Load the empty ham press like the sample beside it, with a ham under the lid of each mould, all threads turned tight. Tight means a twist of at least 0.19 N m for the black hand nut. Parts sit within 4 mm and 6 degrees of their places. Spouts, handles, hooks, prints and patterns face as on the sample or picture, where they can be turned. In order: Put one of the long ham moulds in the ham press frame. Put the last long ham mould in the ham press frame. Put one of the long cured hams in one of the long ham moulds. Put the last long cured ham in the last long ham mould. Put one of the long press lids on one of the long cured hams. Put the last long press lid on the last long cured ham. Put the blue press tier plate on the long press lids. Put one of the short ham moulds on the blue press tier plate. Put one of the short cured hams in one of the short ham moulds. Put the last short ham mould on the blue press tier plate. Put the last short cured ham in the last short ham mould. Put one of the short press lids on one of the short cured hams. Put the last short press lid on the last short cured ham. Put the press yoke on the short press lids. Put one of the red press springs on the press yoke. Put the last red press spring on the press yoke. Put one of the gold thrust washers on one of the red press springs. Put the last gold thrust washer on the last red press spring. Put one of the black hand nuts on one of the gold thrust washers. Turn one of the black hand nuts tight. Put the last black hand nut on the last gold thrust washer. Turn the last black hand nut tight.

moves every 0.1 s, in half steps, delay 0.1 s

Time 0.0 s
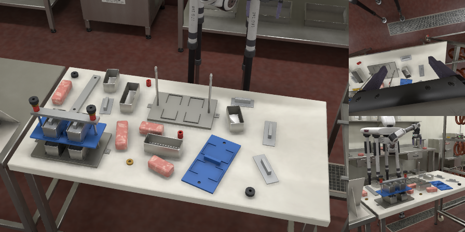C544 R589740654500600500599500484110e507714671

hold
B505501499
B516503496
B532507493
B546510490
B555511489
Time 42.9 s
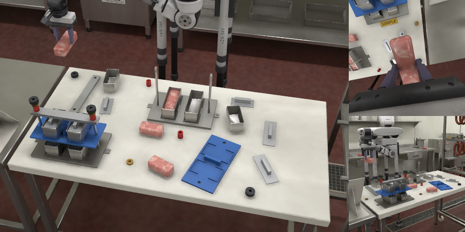C544 R388752627500600501402500521048e430725701

Re486536492
R500500500
hold
hold
hold
B500502500
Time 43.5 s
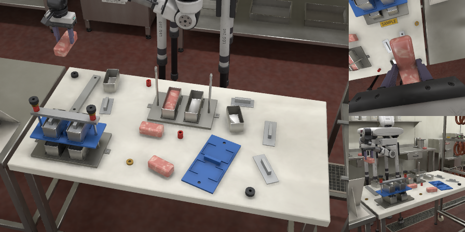C544 R388752627500600500402500521048e428730700

B500505500
B499509500
B498513500
B498516500
B498520500
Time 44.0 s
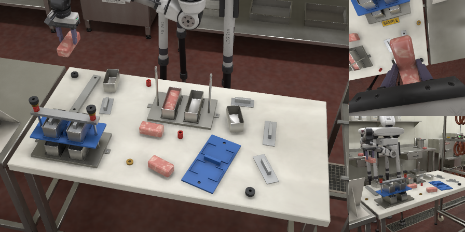C544 R392753627500600500402500521048e431730699

B498524500
B498528500
B498531500
B497533500
B496536500
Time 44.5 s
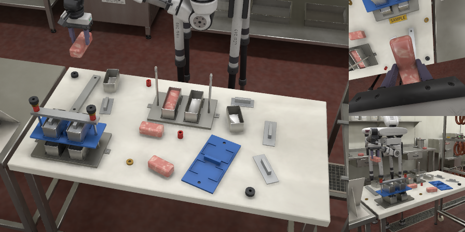C544 R406752625500600500402500521048e444730698

B496538500
B496541500
B497542500
B496544500
B496545500
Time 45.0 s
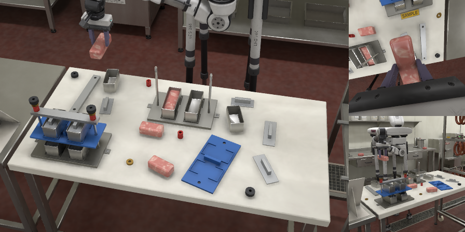C544 R427752623500600500402500521048e464730695

B496546500
B496547499
B496547499
B496546500
B496545500
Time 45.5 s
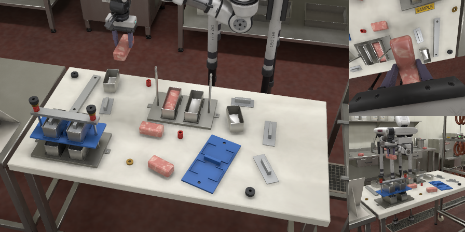C544 R451752620500600500402500521048e488730692

B496545500
B496544500
B496542500
B496540500
B496538500
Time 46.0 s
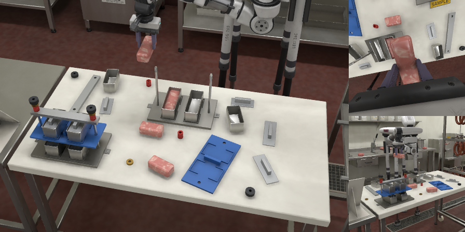C544 R473752617500600500402499521048e511730690

B497535500
B497532500
B497529500
B498526500
B498523500
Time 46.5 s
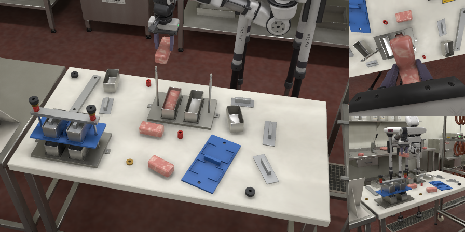C544 R490752615500600501402500521048e529730687

B498520500
B498516500
B499511500
B500507500
hold
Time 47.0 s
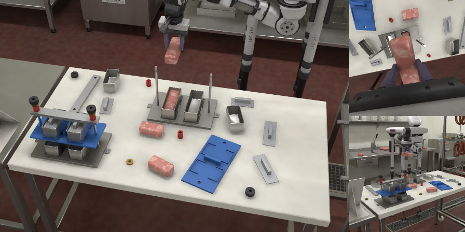C544 R499752614500600500402499521048e538730686

hold
hold
hold
hold
R507512497e503496510
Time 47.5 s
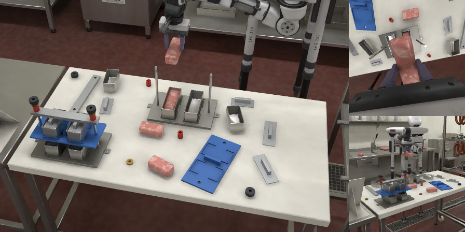C544 R499752614500600500402500521048e539730686

R513532495e504494518
R526560491e500510524
R537584487
R542600483
R543604481
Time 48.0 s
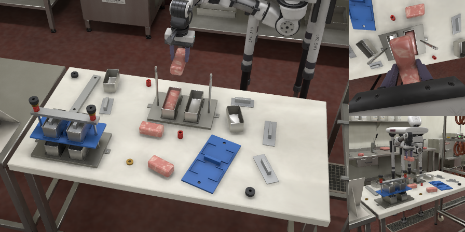C544 R505767611499600501402499521048e539732691

R544606483
R543606484
R537598487498500499500
R528586488
R517564493
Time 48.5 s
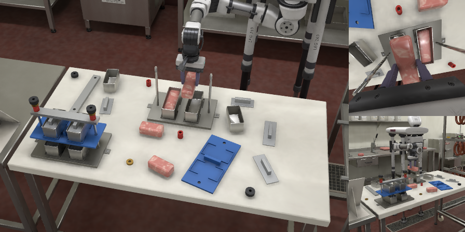C544 R515794607500600500402500521048e536745694

R510542497
R502522501
R499512502
R500504500
hold
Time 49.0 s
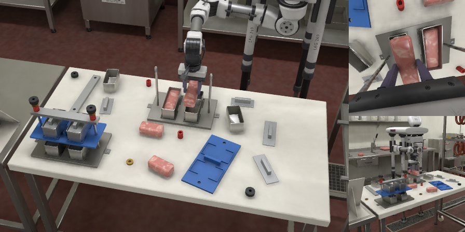C544 R517803607500600500402500521048e535750695

R500498500
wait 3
R506504499
R511508498
R512512497
R512514497
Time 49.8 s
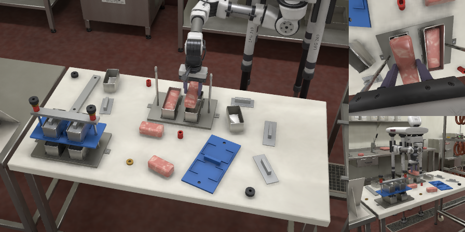C544 R518804606500600500402500521048e535751695

R510514497
R503512500
R500518500
R500528500
R500530500
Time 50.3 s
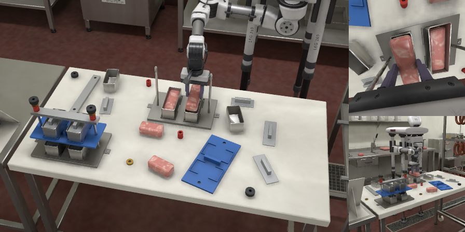C544 R520808606500600500402500521048e535753695

R500524500
R500516500
R502508501
hold
hold
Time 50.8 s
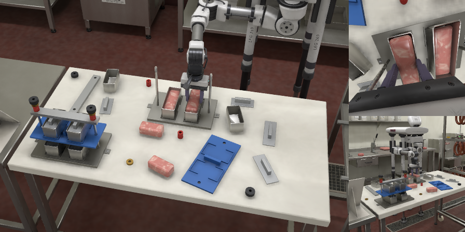C544 R520814606500600500402500521048e535756695

hold
R500500500500500500511
hold
hold
hold
hold
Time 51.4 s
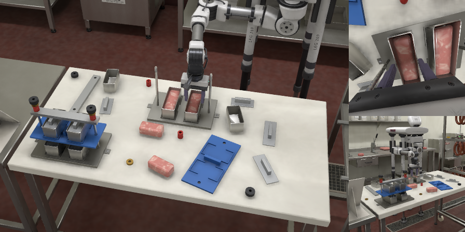C544 R520814606500600500402500521059e535756695

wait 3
R496486499
R493472495
R489456475500496500500
R486448448500492500500
R493456421500490500500
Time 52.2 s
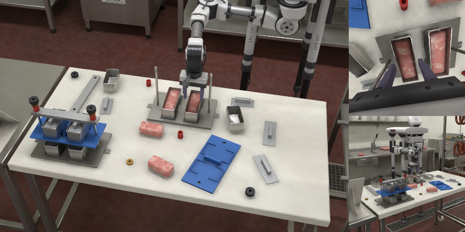C544 R518808603500600500402500519059e535753693

R504470402500488500477
R511482392502488501500
R516488391502488501500
R521496392499490502500
R521498392497490500500
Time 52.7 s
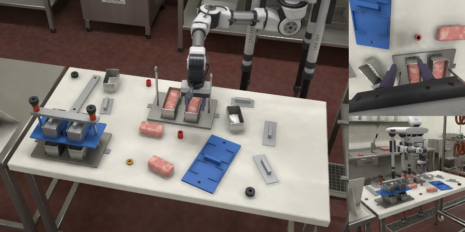C544 R520801577500600501400500509046e535749668

R525500393499488502500
R530502393500488500500
R537502396499488502500
R547504401499490502500
R556504408499490502500
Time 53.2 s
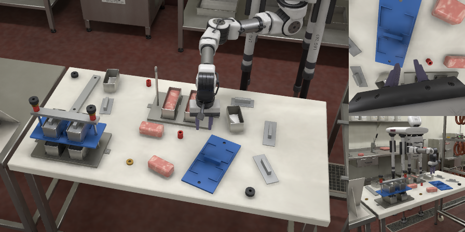C544 R528801549500600500400500499036e542750640

R566504415499488502500
R580504427499488502500
R590506439500488500500
R599508458500490500500
R606510473500490500500
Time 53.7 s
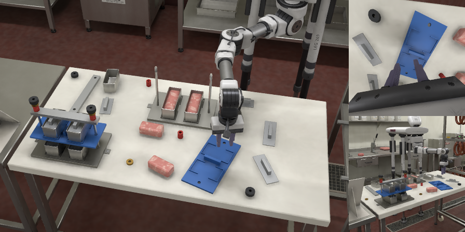C544 R548803530500600501401500489036e554751621

R608510484498488499500
R610512488498488499500
R609518492500488500500
R603528493500490500500
R582542495500490500500
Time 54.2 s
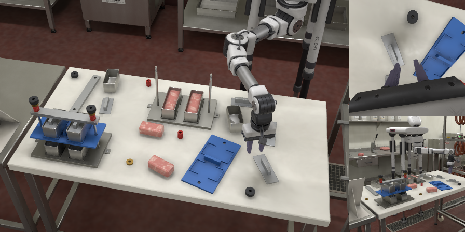C544 R577807527499600500402500479036e559751615

R557552496501492498500
R530548497e507534490
R508534499
R500520500
R499512502
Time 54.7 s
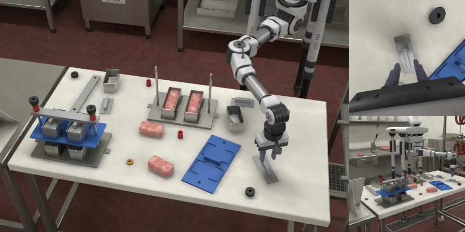C544 R587817526500600501403500475036e562758612

hold
hold
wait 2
R500510500
R500520500497498500500
R500530500
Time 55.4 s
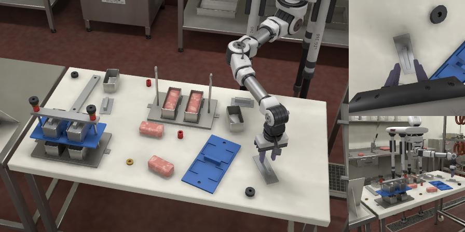C544 R587819526500600501403500475036e561759612

R500530500
R500528500
R501524498
R500522500
R500520500
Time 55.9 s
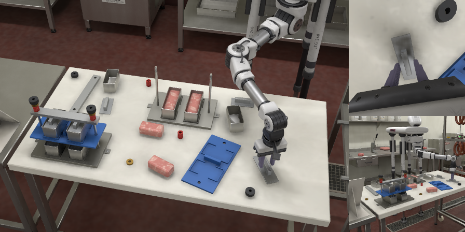C544 R587825526500600499404500474036e561762613

R500514500
R500508500
R500504500
hold
R500500500500500500464
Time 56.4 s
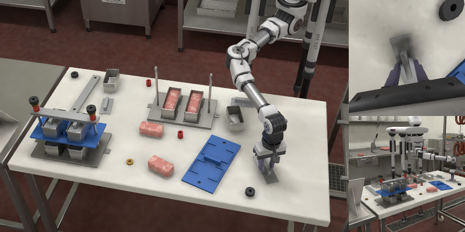C544 R587829526500600499404500474036e561764612

hold
hold
hold
hold
hold
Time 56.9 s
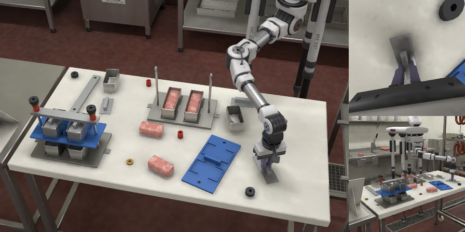C544 R587829526500600499404500474014e561764612

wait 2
R500486500
R495468504500502500500
R475448514500504500500
R452438529500508500500
R431440541498510499500
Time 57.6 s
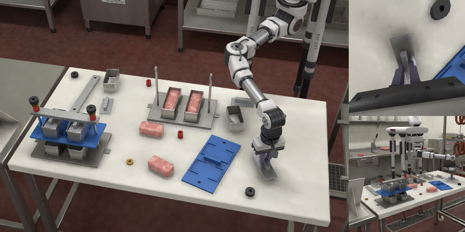C544 R585824527500600499403500475013e560761614

R418450549500512500500
R413460553501512498500
R410464554501512498500
R407468554500510500500
R408472557502510501500
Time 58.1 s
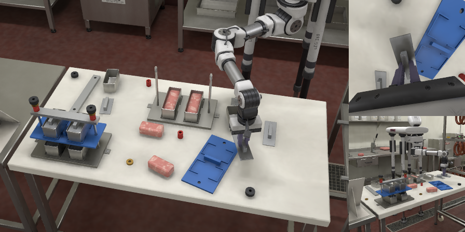C544 R562810541500600499401500486013e548754629

R408476557502512501500
R409476555500512500500
R408476557500512500500
R406478558500512500500
R410478561500512500500
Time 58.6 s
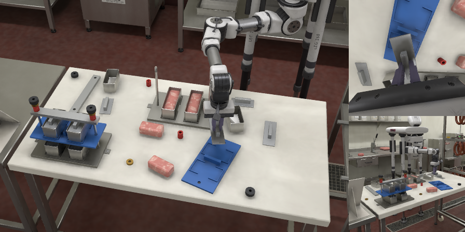C544 R538804555500600499400500496013e540751644

R411478562500510500500
R415478567502510501500
R419478572502512501500
R426480580500512500500e488496561
R435480587501512498500e491498570
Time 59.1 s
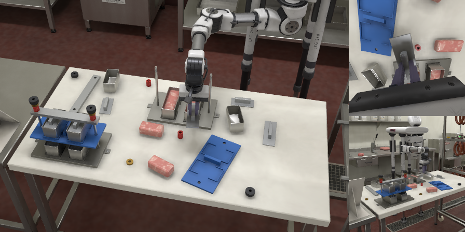C544 R515799572500600499400500506013e536748659

R464484592501510498500e492500580
R491488595500510500500e495492593
R522500597500510500500e499496600
R538510594501512498500e505502600
R541528576501510498500e507512583
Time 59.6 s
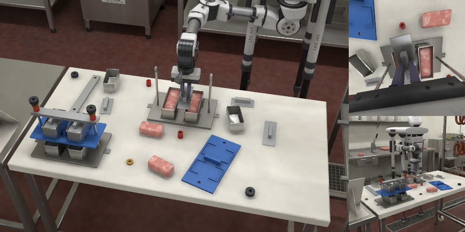C544 R510796594500600499401500515013e534747681

R532544555501508498500e506522561
R519544528
R507534510500502500500
R502522501
R500514500
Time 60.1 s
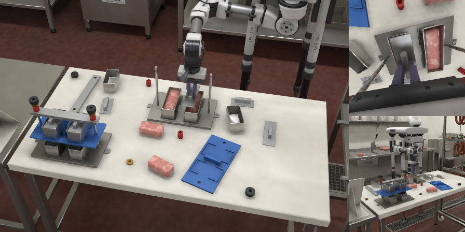C544 R517806607500600500402500521013e535752695

R500508500
hold
R500502500
hold
hold
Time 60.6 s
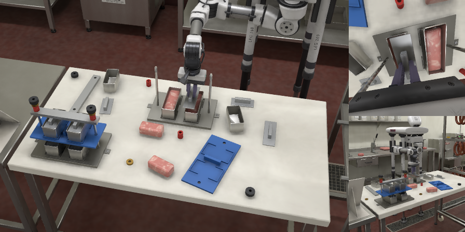C544 R517808607500600500402500521013e535753695

hold
R507504497
R512510497
R515514496
R513514495502502501500
R508512496
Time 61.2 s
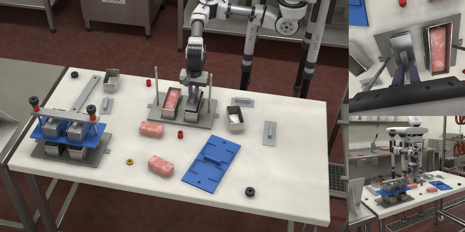C544 R519810606500600500402500521013e535754695

R503512500
R500514500
R500518500
R500514500
R500510500
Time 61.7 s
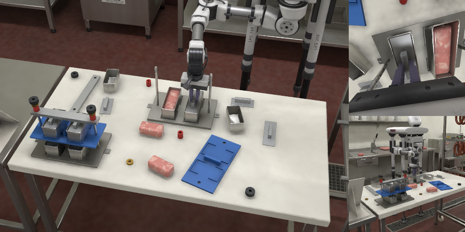C544 R520814606500600500402500522013e535755695

hold
hold
hold
R500502500501500498512
hold
hold
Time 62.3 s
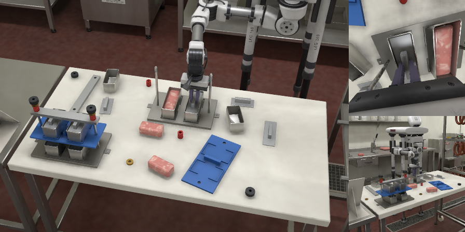C544 R520815606500600500402500522013e535756695

hold
hold
hold
hold
hold
R500484500
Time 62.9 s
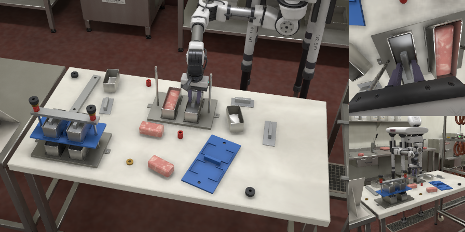C544 R520815606500600500402500522025e535756695

R498468499
R485446497
R469434488
R454436465
R447450437500500500511
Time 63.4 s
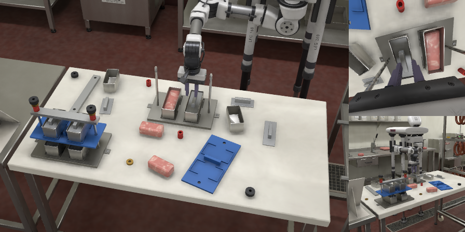C544 R515803604500600500402500522025e535751693

R453472417
R470490412
R509502418500500503500
R550506430
R583508449
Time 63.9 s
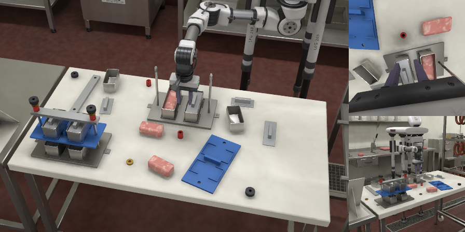C544 R510798584501600501402500522036e534748671

R600508463
R606510475
R609510482
R611510489e500506493
R612508492498498499500
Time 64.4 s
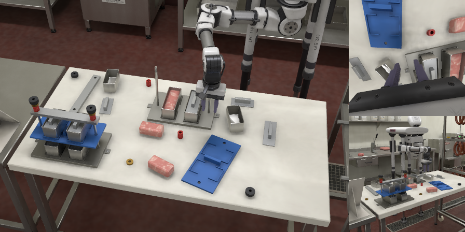C544 R537801576499600501402499522036e535747666

R611508493
R610510495
R611512496
R611512496
R610514495
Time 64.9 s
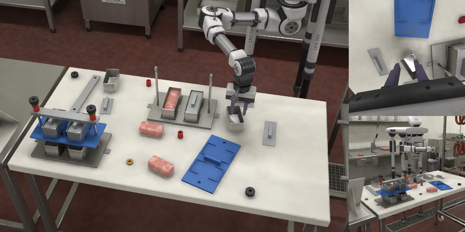C544 R566803575499600500402499521036e536748661

R610518495
R608522496
R603528497
R583538498e515522449
R558546498
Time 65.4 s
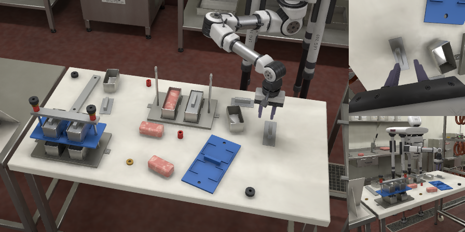C544 R593809574499600500402499521036e539747648

R531542498
R510532500
R500520500
R499512502
hold
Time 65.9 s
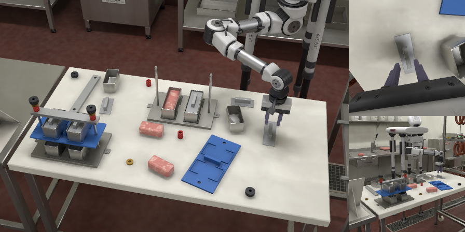C544 R599817574500600500402500521036e541753643

hold
hold
R498510499
R497522498
R497530498
R497530498
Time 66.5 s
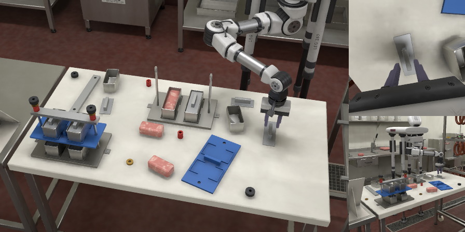C544 R598821574500600500402500521036e541754643

R498528499
R500524500
R500522500
R500520500
R500514500
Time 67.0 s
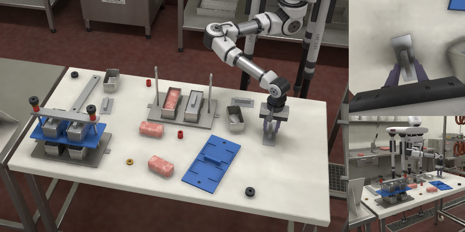C544 R598828574500600500402500521036e541757642

R500508500
hold
hold
R500500500500500500464
hold
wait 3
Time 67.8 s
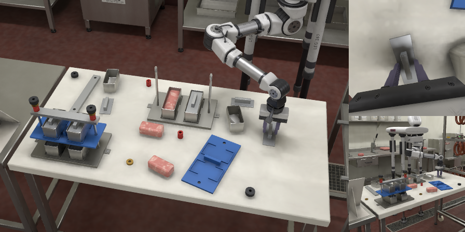C544 R598829573500600500402500521036e541758642

hold
hold
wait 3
R499484502
R494468501
R474444499
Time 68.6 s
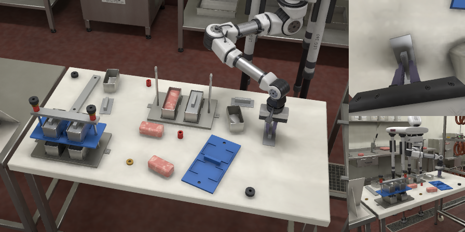C544 R598828574500600500402500521013e541758642

R446430496
R422430496
R407442495
R399452494e489490543
R394460493e490494542
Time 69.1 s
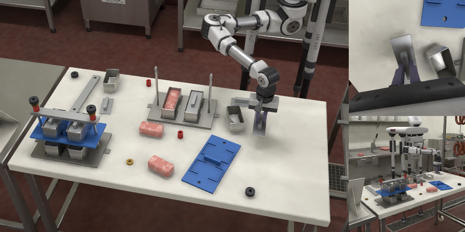C544 R583813573500600500402500521013e538750651

R391466494
R390466495
R391468501
R392470504
R391472511
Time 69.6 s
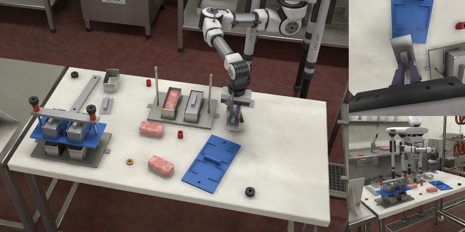C544 R555804571500600500402500521013e536748659

R392476521
R395478533
R398480543
R406484556
R412488567
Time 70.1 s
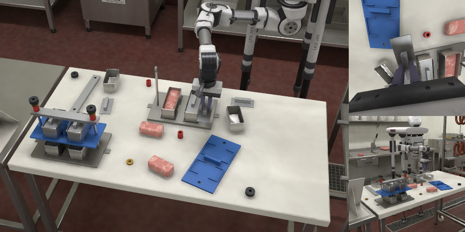C544 R528797578500600500402500521013e535746667

R421494579
R430498588
R435506591
R438514591
R447530578
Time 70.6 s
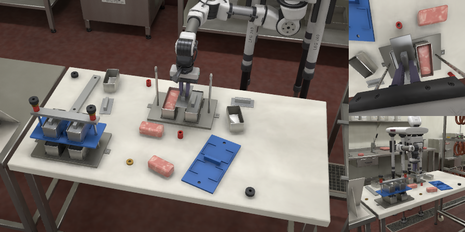C544 R507796598500600500402500521013e535746684

R460542560
R478542534
R492532511
R499520502
R500512500
